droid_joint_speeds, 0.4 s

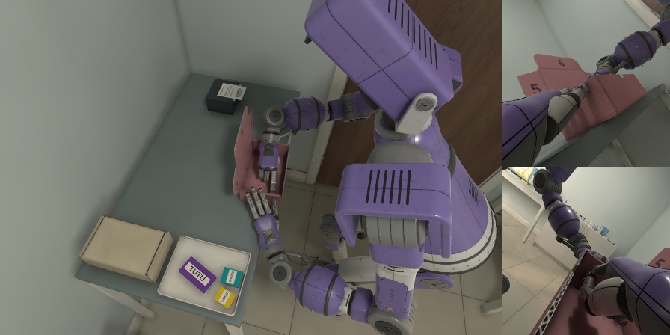R joints 41 33 -29 101 90 -75 -76, 363 -55 743, -6 36 -93, -17 92 36, 0, tips 33 78 95, 29 100 124, 5 40 64, -10 38 58. L joints 4 15 -5 100 117 -46 -108, 350 55 716, 44 -65 -62, -43 46 -78, 28, tips 56 -104 74, 26 -142 98, 5 -151 104, -17 -144 98. Torso joints 391. Base. Camera 236 501 1670, 18 -53 -83, -95 -32 -1

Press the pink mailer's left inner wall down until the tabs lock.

[0.02, -0.07, -0.07, 0.07, -0.10, 0.04, 0.13, 1.00, 0.000, 0.000, 0.000, 0.000, 0.015, -0.004, 0.000, 0.000, 0.000, 0.000, 0.000, 0.000, 0.03, -0.11, -0.03, -0.12, 0.22, -0.05, -0.24, 0.77, -0.002, 0.000, 0.001, 0.000, 0.000, 0.000, 0.000, -0.001, 0.001, 0.000, 0.000, 0.000, -0.002, 0.000, 0.000, 0.000]
